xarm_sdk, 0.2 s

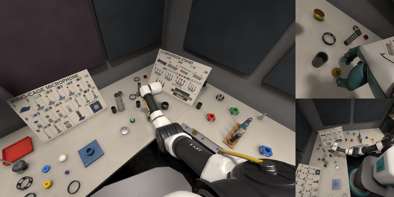R 644 -206 52, 0 0 -100, 100 6 0, 44, tips 15 17 124, 23 77 125, 6 76 125, -10 40 66, -21 39 60. Base. Head -18 48. Camera 69 -27 736, 63 -21 -75, -31 -95 0
arm.set_servo_cartesian([644.1, -205.6, 52.3, 180.0, 0.2, 93.5])
arm.set_gripper_position(391)
arm.move_thumb(14.9, 17.3, 124.2)
arm.move_index(23.2, 76.5, 125.5)
arm.move_middle(6.1, 76.2, 125.4)
arm.move_ring(-9.8, 40.1, 66.2)
arm.move_little(-21.4, 38.7, 59.8)
base.move(0.0, 0.0, 0.0)
head.move(-18.0, 48.1)

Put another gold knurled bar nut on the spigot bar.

arm.set_servo_cartesian([643.4, -204.9, 33.5, 180.0, 0.2, 93.4])
arm.set_gripper_position(393)
arm.move_thumb(15.0, 17.1, 124.3)
arm.move_index(23.2, 76.7, 125.5)
arm.move_middle(5.8, 75.9, 125.3)
arm.move_ring(-9.9, 40.1, 65.6)
arm.move_little(-21.2, 38.8, 59.8)
base.move(-0.2, 0.1, 0.0)
